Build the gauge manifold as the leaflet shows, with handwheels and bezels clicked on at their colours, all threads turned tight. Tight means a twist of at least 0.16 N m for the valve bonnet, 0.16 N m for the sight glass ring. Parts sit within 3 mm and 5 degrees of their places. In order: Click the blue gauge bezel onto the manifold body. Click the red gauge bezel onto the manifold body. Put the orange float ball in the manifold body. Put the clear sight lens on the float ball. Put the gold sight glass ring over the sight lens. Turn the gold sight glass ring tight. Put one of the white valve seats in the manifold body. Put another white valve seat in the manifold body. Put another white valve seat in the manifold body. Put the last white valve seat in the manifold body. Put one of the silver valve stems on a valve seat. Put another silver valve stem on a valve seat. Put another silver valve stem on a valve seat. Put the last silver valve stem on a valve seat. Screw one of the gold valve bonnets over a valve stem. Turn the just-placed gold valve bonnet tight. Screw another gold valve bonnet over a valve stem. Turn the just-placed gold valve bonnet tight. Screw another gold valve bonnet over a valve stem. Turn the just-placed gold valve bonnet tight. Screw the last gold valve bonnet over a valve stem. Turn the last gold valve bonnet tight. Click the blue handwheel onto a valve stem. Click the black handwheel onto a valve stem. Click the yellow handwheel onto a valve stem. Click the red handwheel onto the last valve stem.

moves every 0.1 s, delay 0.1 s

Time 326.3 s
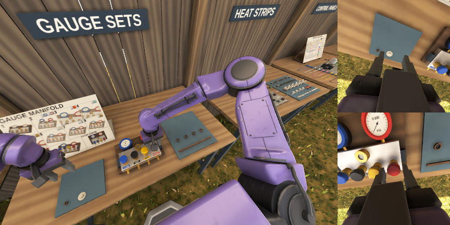C546 R480636324500600500591500542047e553538322 L392628287500600500583500556050e369562207

R533462517e546490490
R546470525e555498491
R554482529e557504490
R557491532e556510490
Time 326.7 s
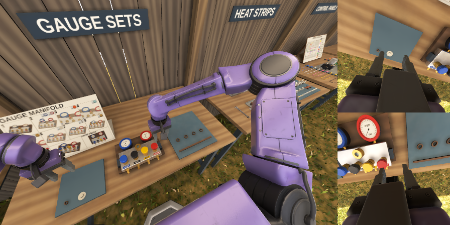C546 R494624331499600500591501542047e570536318 L391627287500600500583500556050e368562207

R557497532e554515488
R558500532e551519487
R556503530e546521486
R553505528e540522486
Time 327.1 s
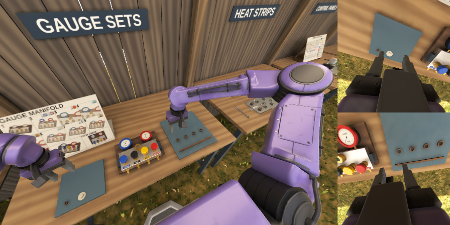C546 R514624342499600500591501542047e589543314 L391628287500600500583500556050e369562207

R545508524
R534511519
R522511512
R511507506
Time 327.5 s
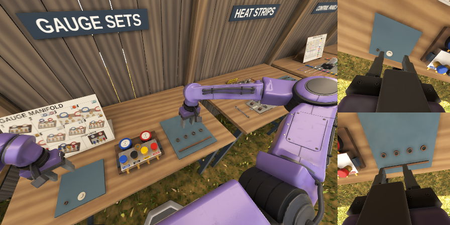C546 R527626349500600500591501542047e597549310 L391627287500600500583500556050e368562207

hold
hold
hold
hold
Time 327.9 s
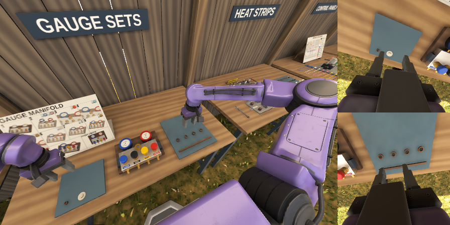C546 R528627349500600500591500542047e598549310 L391627287500600500583500556050e368562207

hold
hold
hold
hold
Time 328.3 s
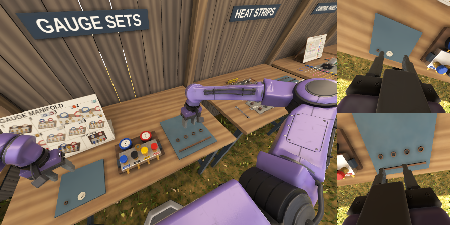C546 R528627349500600500591500542047e598549310 L391627287500600500583500556050e368562207

hold
hold
hold
hold
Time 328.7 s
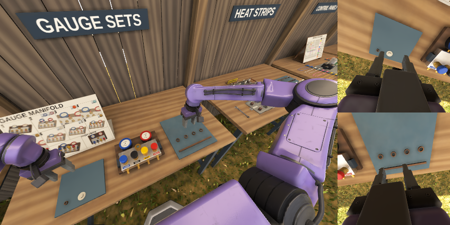C546 R528627349500600500591500542047e598549310 L391627287500600500583500556050e368562207

done
